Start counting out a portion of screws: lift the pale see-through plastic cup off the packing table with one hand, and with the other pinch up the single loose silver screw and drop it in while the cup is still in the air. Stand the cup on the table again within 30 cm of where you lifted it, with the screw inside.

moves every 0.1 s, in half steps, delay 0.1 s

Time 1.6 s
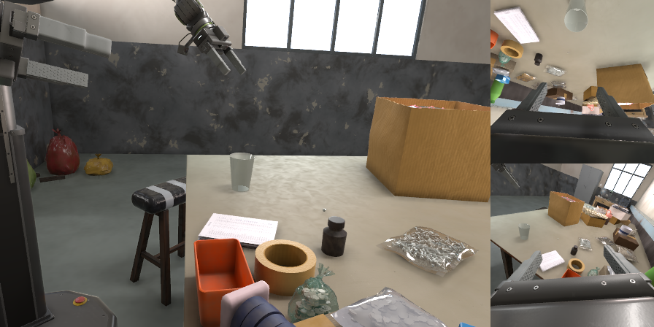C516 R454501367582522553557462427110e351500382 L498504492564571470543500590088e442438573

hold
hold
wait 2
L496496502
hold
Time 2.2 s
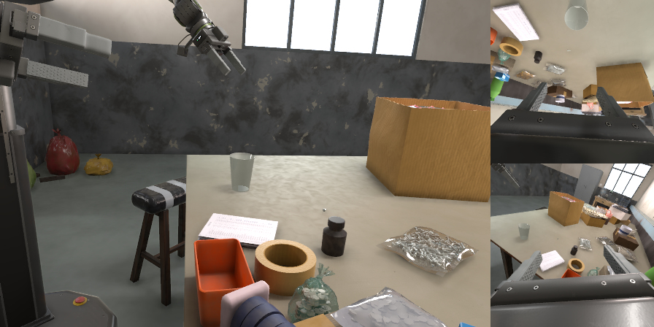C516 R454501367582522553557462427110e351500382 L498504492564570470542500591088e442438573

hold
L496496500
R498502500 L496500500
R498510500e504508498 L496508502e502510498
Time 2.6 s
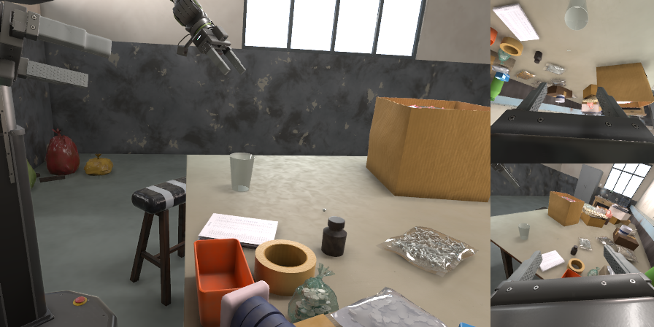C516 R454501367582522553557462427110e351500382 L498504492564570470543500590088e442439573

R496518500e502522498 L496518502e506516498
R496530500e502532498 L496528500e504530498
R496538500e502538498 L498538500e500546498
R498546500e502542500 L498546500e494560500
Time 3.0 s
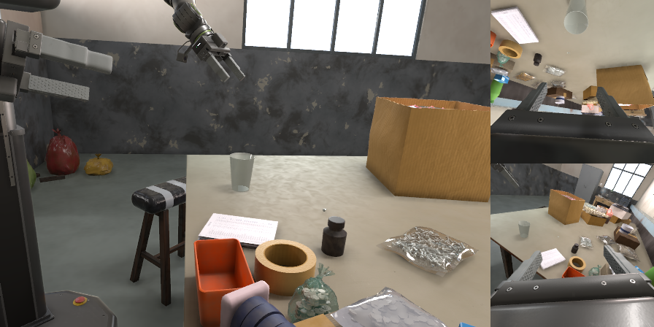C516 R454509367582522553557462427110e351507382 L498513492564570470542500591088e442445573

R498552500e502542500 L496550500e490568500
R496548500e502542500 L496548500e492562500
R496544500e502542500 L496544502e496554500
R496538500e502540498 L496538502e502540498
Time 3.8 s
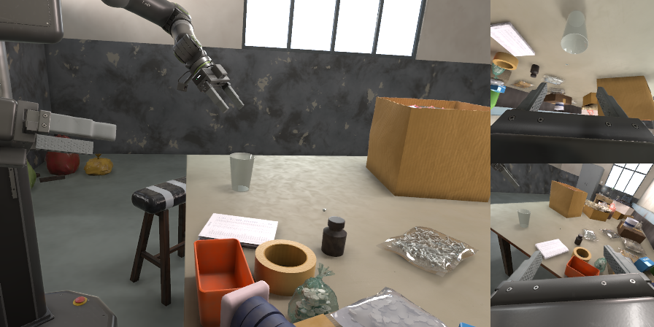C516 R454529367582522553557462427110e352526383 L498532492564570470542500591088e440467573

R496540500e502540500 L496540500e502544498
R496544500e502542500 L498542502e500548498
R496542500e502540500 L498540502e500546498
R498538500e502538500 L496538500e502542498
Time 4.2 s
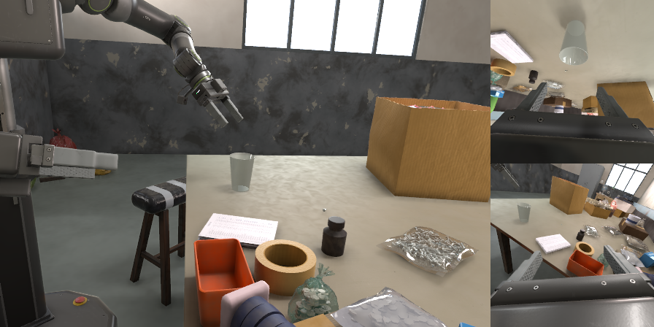C516 R454538367582522553557462427110e351536383 L498541492564570470542500591088e440477573

R498538500e504540498 L496538500e504540498
R498542500e502542500 L498542500e500548498
R496542500e502542500 L498542500e500548498
R496540502e502542500 L496538500e504542498
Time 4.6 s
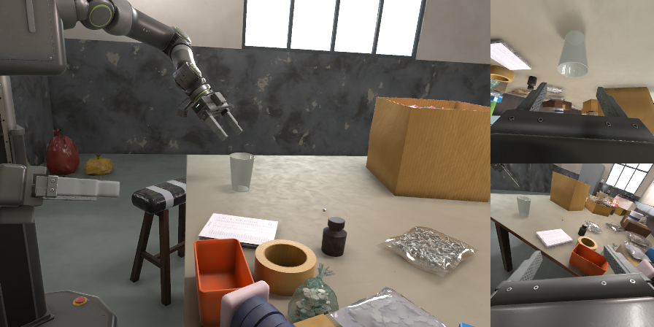C516 R454548367582522553557462427110e351545383 L498551492564570470542500591088e440487573

R496534500e502540498 L496532500e510526498
R498524500e504534498 L498522502e516510496
R498512500e504518498 L498512502e510506498
hold
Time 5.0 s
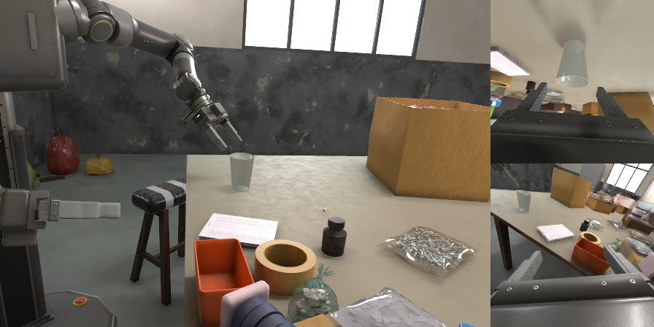C516 R454553367582522553557462427110e352553382 L498556492564570470542500591088e443489573

hold
hold
hold
hold
L504508498
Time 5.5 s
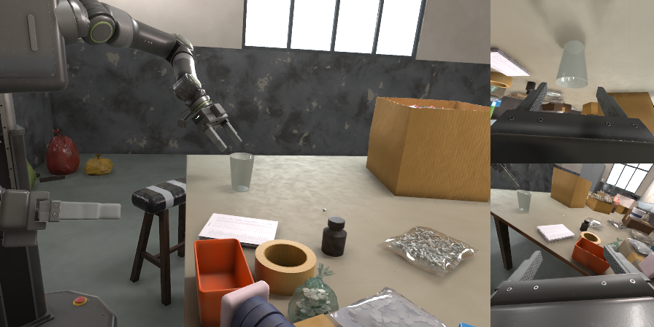C516 R454553368582522553557462427110e352552382 L498556492564570470542500591088e443490573

L510520494500500500497
L520536490
L528548485502500500500
L530550483
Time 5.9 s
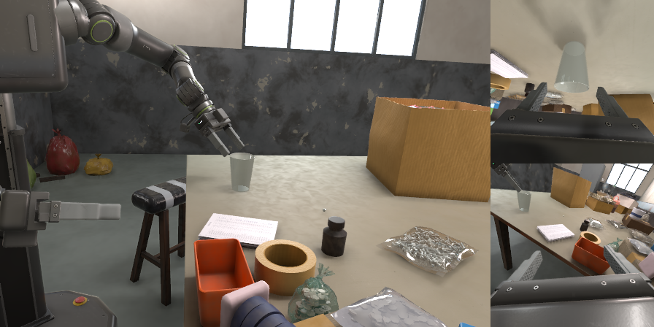C516 R454553368582522553557462427110e352552382 L503564490564571470542500591085e436509570

L528544483500500500497
L522534486
L516524490500500500497
L508512496
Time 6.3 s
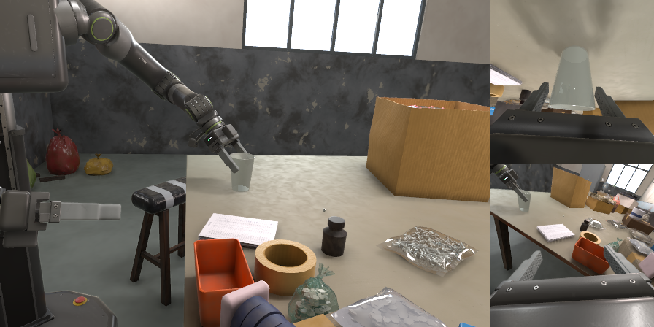C516 R454553367582522553557462427110e352552382 L508572487564571470543500591079e433524563

L502502500500500500497
hold
L498496500500500500497
hold
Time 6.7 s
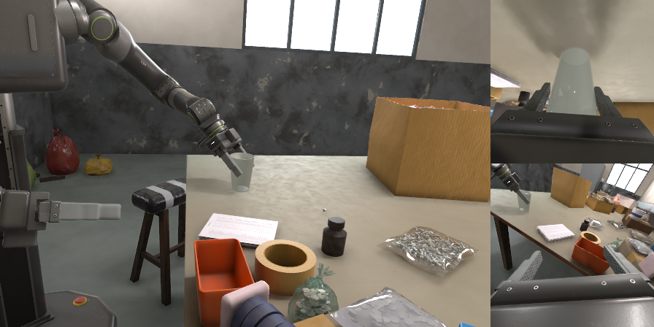C516 R454553368582522553557462427110e352553382 L509573486564571470543500590073e433524563

L498498500500500500497
hold
L496498500500500500497
hold
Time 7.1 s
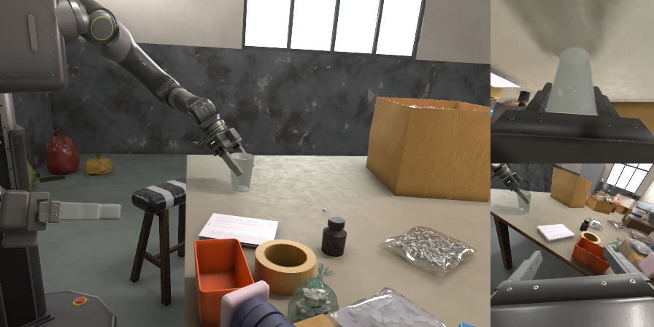C516 R454553368582522553557462427110e352553382 L509573486564571470543500590070e434524563

hold
hold
R504496500502502500497 L498472502
R514492500506502500500 L498446496
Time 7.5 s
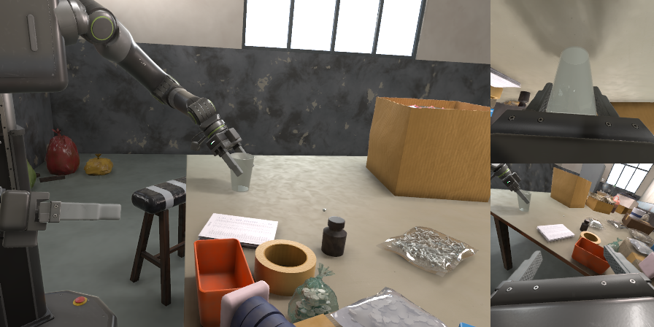C516 R455553367582522552557463426110e352552383 L509571486564571470543500590069e435522564

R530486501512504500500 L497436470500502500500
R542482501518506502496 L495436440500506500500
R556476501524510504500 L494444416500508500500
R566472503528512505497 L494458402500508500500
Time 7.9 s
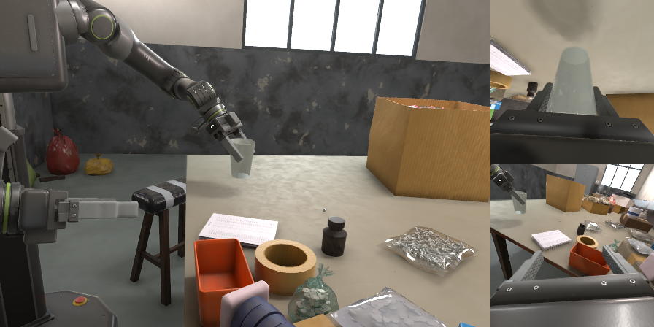C516 R466549368585516550553476418103e359549382 L508557472562571467547500589069e443522559

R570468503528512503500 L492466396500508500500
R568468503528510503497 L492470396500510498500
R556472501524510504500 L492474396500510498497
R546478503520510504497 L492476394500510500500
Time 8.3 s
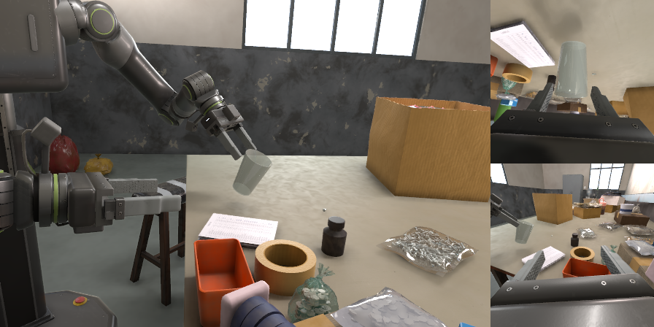C516 R480544368588509547547493412100e369543382 L508552452560571464552500585067e446542532

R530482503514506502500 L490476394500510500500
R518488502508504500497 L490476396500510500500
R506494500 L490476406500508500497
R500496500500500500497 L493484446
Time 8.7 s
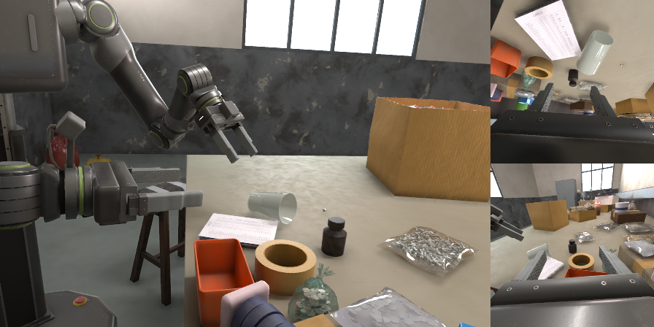C516 R485541368589507544544500410094e373540382 L506547429557571460558500581061e445551502

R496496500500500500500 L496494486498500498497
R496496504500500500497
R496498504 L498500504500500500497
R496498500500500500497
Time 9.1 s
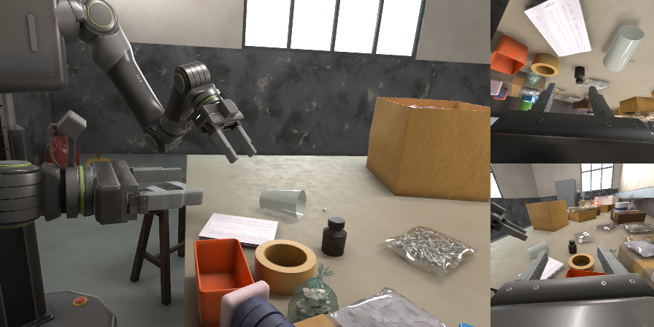C516 R485541369589507544544500410088e373540382 L506547427557571459558500581055e445552500

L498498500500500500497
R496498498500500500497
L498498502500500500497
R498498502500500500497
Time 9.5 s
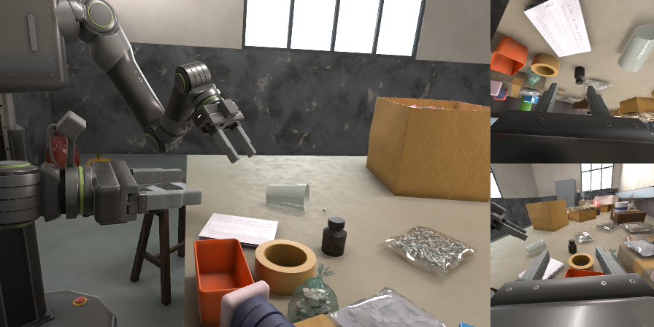C516 R485541368589507544544500410082e373540382 L506547427557571459558500581049e445552500

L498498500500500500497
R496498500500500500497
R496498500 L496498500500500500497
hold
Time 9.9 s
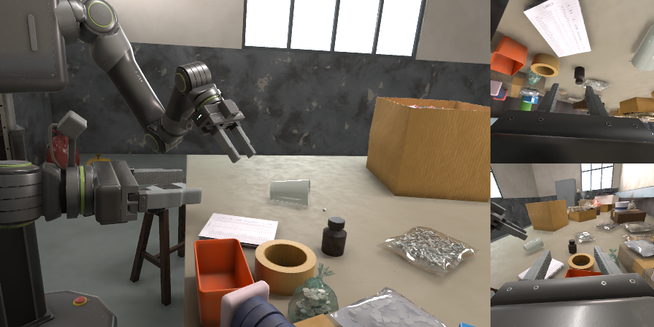C516 R485541368589507544544500410076e373540382 L506547427557571459558500581043e445552500

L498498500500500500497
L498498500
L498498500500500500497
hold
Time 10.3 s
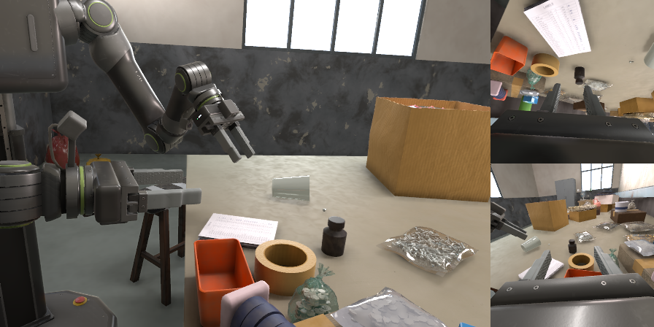C516 R485541368589507544544500410076e373540382 L506547427557571459558500581037e445552500

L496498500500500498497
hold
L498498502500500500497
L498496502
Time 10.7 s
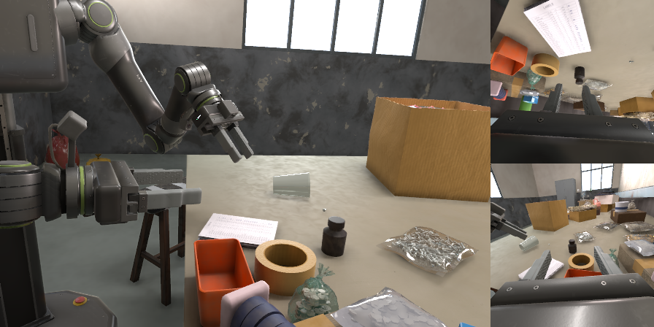C516 R485541368589507544544500410076e373540382 L506547427557571459558500581031e445552500

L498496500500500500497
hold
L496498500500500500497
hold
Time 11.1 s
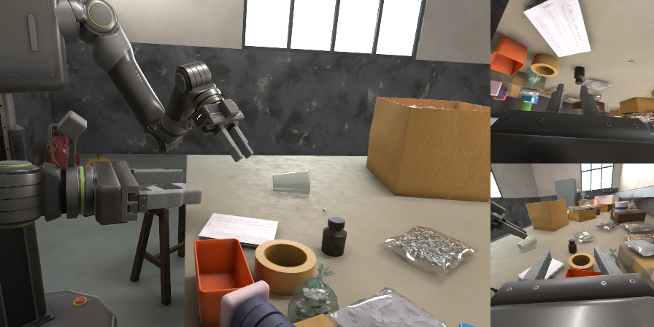C516 R485541368589507544544500410076e373540382 L506547427557571459558500581025e445552500

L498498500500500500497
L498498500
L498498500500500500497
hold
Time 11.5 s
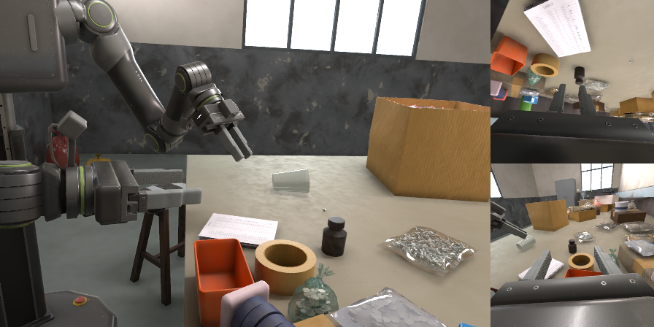C516 R485541368589507544544500410076e373540382 L506547427557571459558500581019e445552500

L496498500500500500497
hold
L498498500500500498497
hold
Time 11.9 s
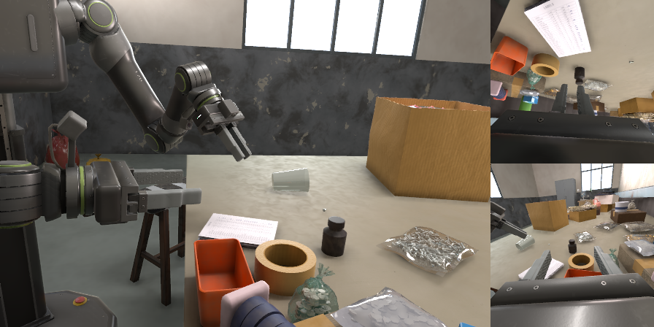C516 R485541368589507544544500410076e373540382 L506547427557571459558500581013e445552500

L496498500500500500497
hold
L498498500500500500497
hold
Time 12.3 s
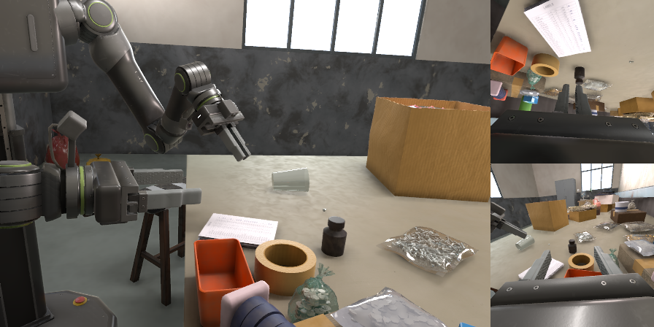C516 R485541368589507544544500410076e373540382 L506547427557571459558500581005e445552500

L500498504500500500540
L508502514502496504540
L520508526506492510540
L537512545510486518540
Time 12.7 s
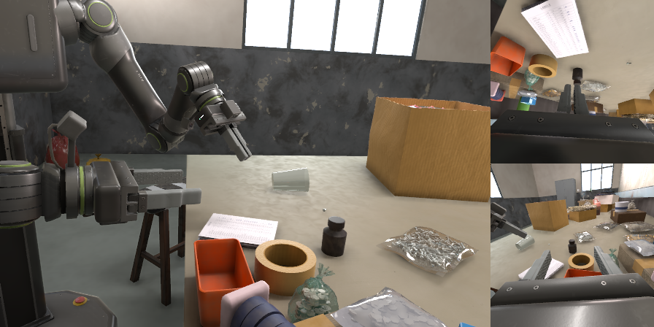C516 R485541368589507544544500410076e373540382 L510548432555576464555501584023e448550503

L551518561512482524540
L559518571511480528540
L559520577511478530540
L557518579513476530530
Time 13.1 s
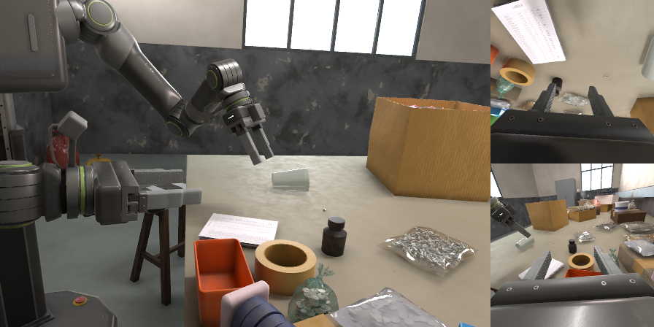C516 R485541369589507544544500410076e373540382 L521553445543587477542503591072e461538512

L555518579513476530500
L555516579511478530500
L552516581509478530500
L550518581509476530500
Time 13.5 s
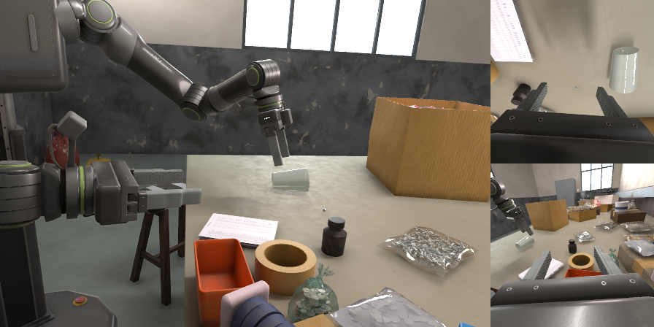C516 R485541368589507544544500410076e373540382 L534557463524597491525503597088e470526516

L548520581509476528500
L544522581508476526500
L537522577506478526500
L529520567504482522500
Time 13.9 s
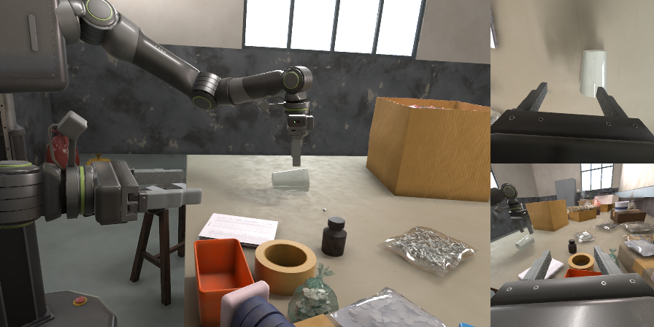C516 R485541368589507544544500410076e373540382 L545562480503600498507501600088e477517513

L521518554504484516500
L511512538504488510500
L504506522502494504500
hold
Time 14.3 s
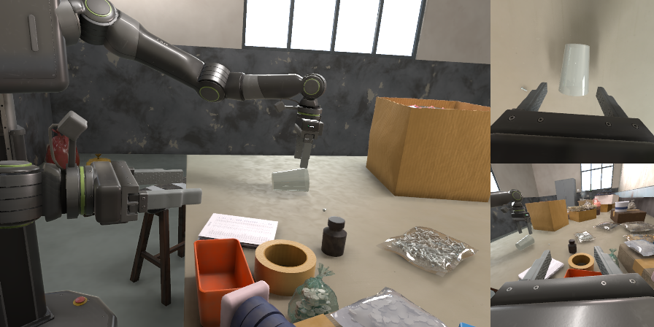C516 R485541368589507544544500410076e372540382 L548566489493600499498500600088e481512509

L496498504
hold
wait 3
L494498498
hold
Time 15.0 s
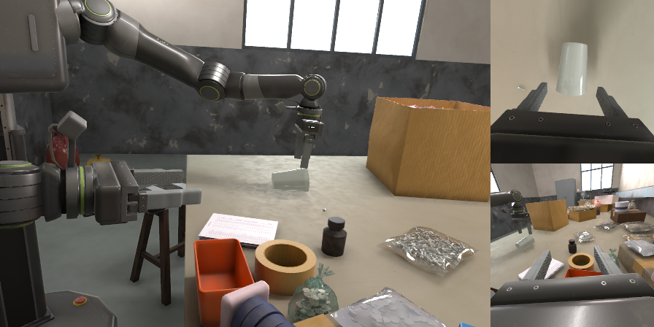C516 R485541368589507544544500410076e372540382 L548566490494600500498500600088e480512509

L494496500
hold
hold
L494508500
L494522502500498500497
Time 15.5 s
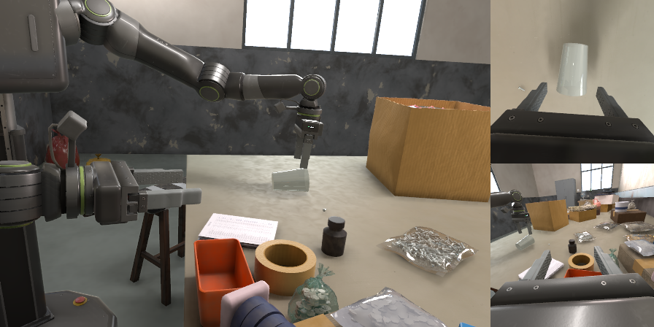C516 R485541368589507544544500410076e372540382 L548566489494600500498500600088e480512509

L494540502500498502500
L492550500
L490554498
L492550500
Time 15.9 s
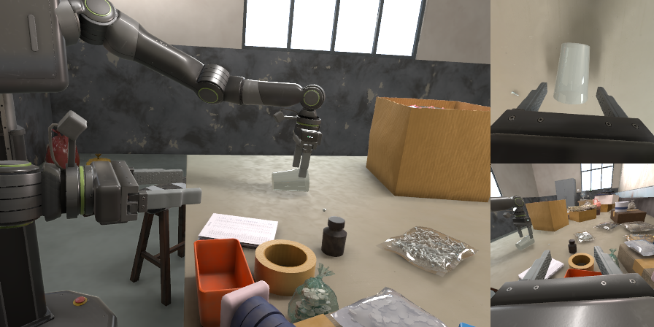C516 R485541368589507544544500410076e373540382 L547578490492600500497500600085e480515505

L492540500500500498497
L492528500
L494512502500500500497
L496500500
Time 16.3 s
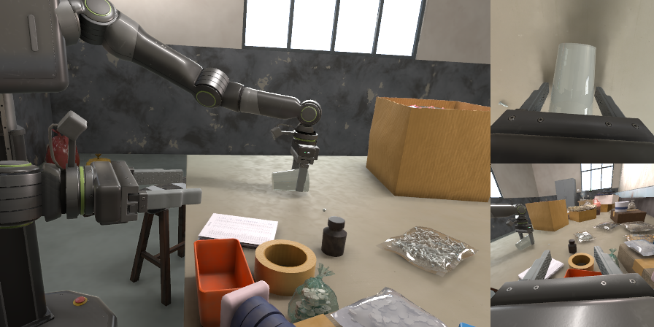C516 R485541368589507544544500410076e372540382 L547585490492600500497500600079e480515502

L494496500500500498497
hold
L494496502500500500497
hold
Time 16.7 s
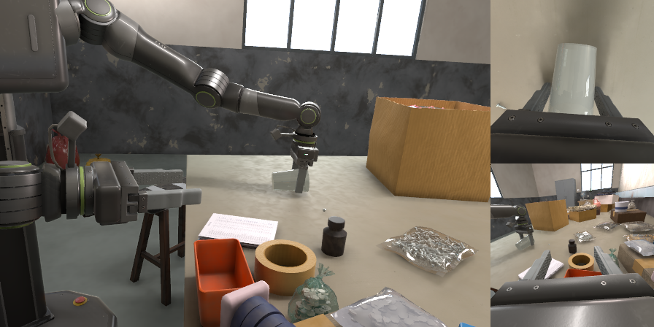C516 R485541368589507544544500410076e372540382 L547585490493600500497500600073e479516503

L496496498500500500497
L494496500
L494496500500500500497
hold
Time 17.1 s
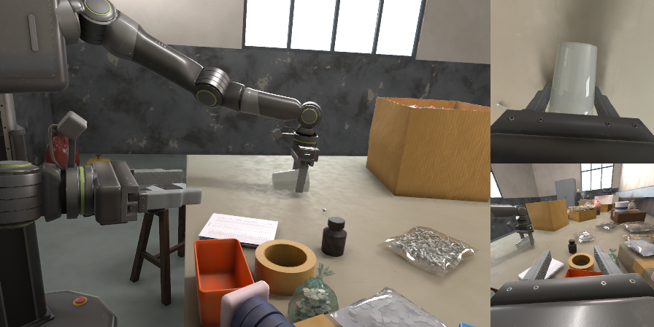C516 R485541368589507544544500410076e372540382 L547585489492600500497500600069e480515502

hold
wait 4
L492496502
hold
hold
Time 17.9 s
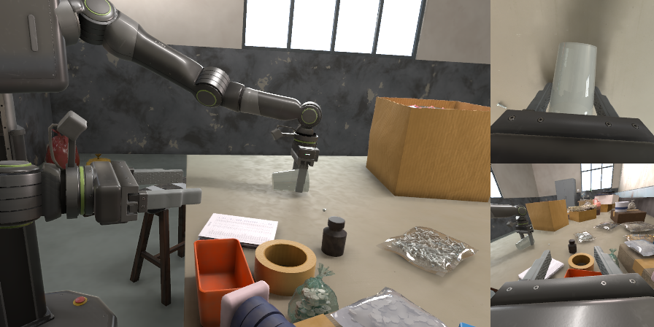C516 R485541368589507544544500410076e373540382 L547585490492600500497500600068e480516502

hold
L494470500
L492442494500500498500
L489430470496506490500
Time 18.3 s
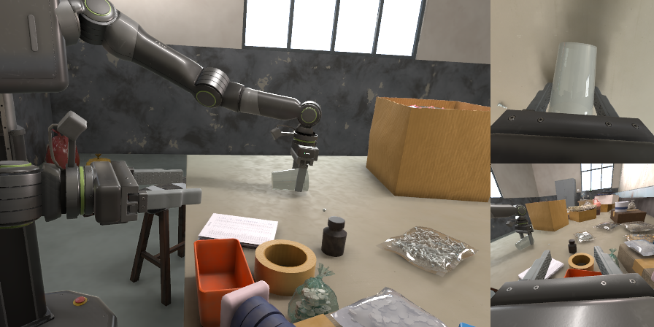C516 R485541368589507544544500410076e373540382 L547581489493600500497500600068e479516506

L485434444490514484500
L480444420486520478500
L476454404485522472500
L470462397483522470500
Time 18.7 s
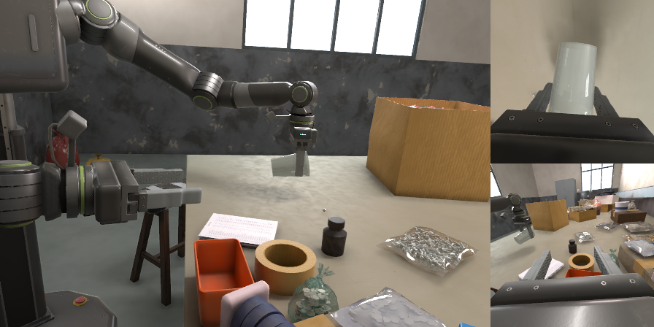C516 R485541368589507544544500410076e372540382 L544568476507600493509507599068e474522513

L470466395483522470500
L468468397481524470500
L466470397481524470500
L464468397481522470500
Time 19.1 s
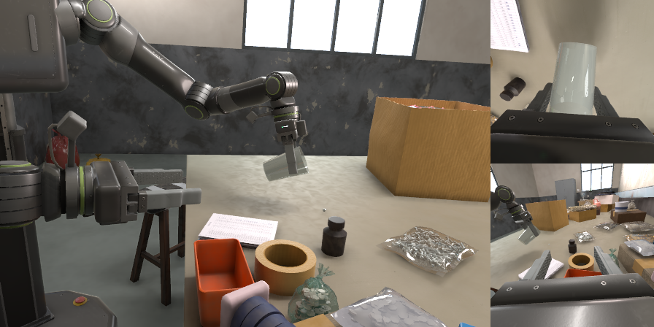C516 R485541368589507544544500410076e373540382 L538561453527593477529515595068e468530512

L462468397481522468500
L460468397481522468500
L458466399481522468500
L456464401479522468500
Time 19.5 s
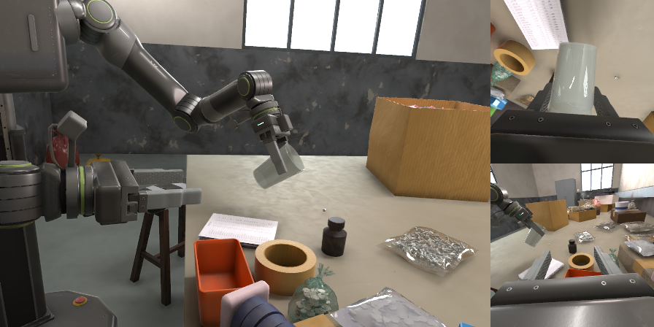C516 R485541368589507544544500410076e373540382 L528553427544578456551519584068e461539504

L456464401479522468500
L454464401481520468500
L452464401481520468500
L450462403481520470500
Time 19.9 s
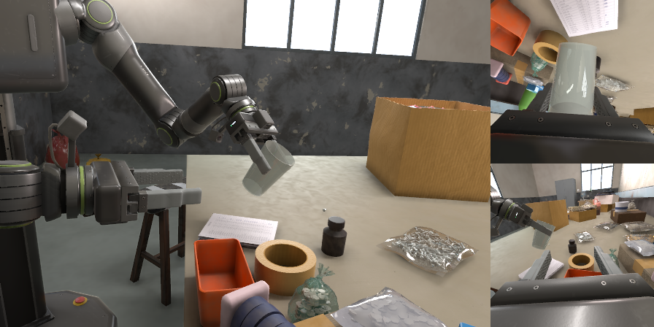C516 R485541368589507544544500410076e373540382 L520547408552561440566517574068e450548491

L450462405481520470500
L450460405479518468500
L448460407481518468500
L448460411483516470500
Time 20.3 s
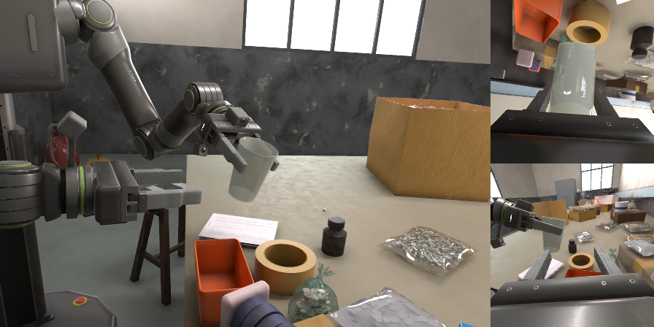C516 R485541368589507544544500410076e373540382 L510539387554538425579510561068e438553477

L452464419482514474500
L461474439486510480500
L473482461492506486500
L484488482496504492500
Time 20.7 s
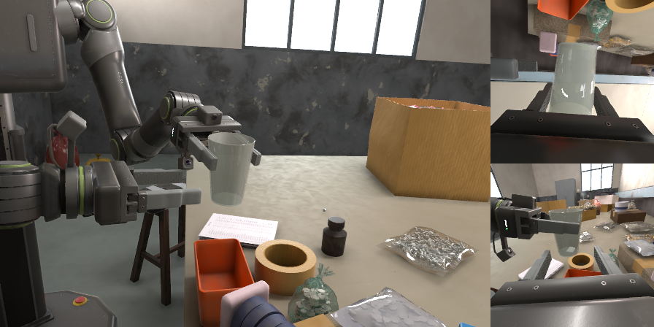C516 R485541368589507544544500410076e373540382 L501532371552520417585501553068e429554467

hold
hold
hold
hold
hold
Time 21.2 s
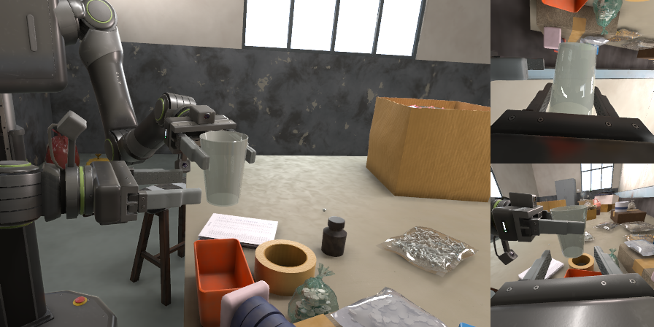C516 R485541368589507544544500410076e373540382 L500531370551518416585499552068e429554467

L502500502
hold
hold
hold
R506498506
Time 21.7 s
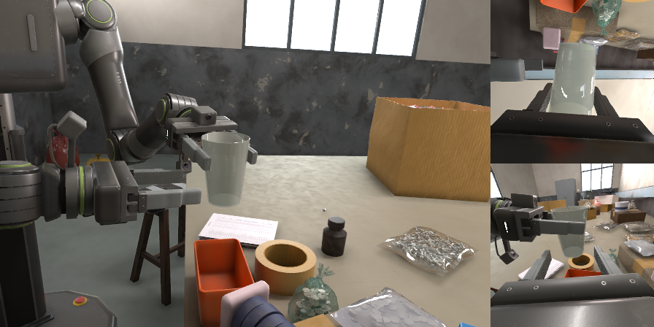C516 R485541368589507544544500410076e373540382 L500532370551518416585500552068e429554467

R516500512500500500497
R530500519
R540502523
R544502525
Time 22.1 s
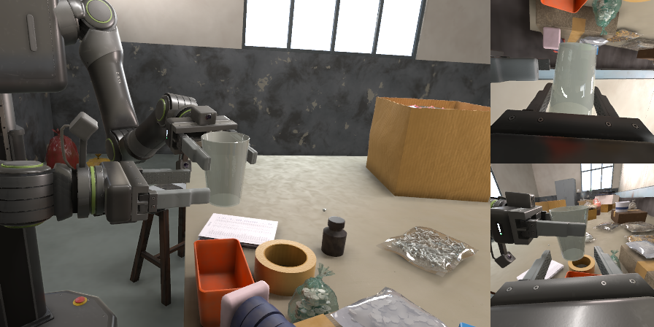C516 R490542371589507544545500410076e378536382 L500532370551518416585500552068e429554467

R540502525500502500497
R532500521
R524500516500500500497
R512498506
